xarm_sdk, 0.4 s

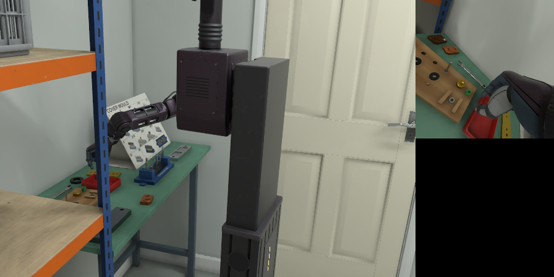R 519 -81 120, 2 -1 -100, 98 20 2, 9, tips 13 24 105, 13 55 106, 6 37 62, -8 34 55, -18 33 50. Base. Camera -370 1015 663, 36 -88 -30, -92 -39 4
arm.set_servo_cartesian([518.9, -81.0, 120.2, 179.1, 0.9, 101.4])
arm.set_gripper_position(99)
arm.move_thumb(12.6, 23.9, 104.7)
arm.move_index(12.5, 55.3, 105.8)
arm.move_middle(5.5, 36.6, 62.0)
arm.move_ring(-8.1, 33.6, 55.4)
arm.move_little(-17.7, 33.1, 49.5)
base.move(0.0, 0.0, 0.0)

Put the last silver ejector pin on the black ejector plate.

arm.set_servo_cartesian([546.5, 13.1, 113.7, 179.7, 0.4, 113.6])
arm.set_gripper_position(98)
arm.move_thumb(12.6, 23.8, 104.7)
arm.move_index(12.7, 55.3, 105.4)
arm.move_middle(5.5, 36.7, 61.5)
arm.move_ring(-8.1, 33.6, 55.5)
arm.move_little(-18.1, 33.1, 49.2)
base.move(-0.2, 0.1, 0.0)
